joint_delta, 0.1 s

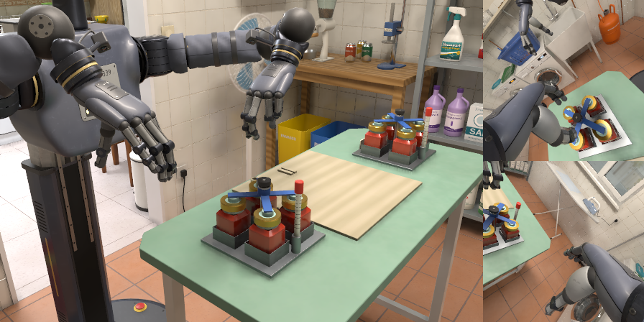R joints 78 59 -48 120 -103 91 -145, 490 -225 287, 1 0 -100, 94 34 0, 96, tips 15 -12 123, 21 106 124, 4 106 125, -13 107 122, -28 104 102. L joints 95 43 -79 94 117 -74 -38, 509 104 257, 0 0 -100, 0 100 0, 60, tips 15 -9 124, 24 -84 125, 6 -84 125, -10 -40 66, -22 -39 60. Torso joints 686. Base. Camera 990 -634 557, -54 74 -39, 81 59 -1

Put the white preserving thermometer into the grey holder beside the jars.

done
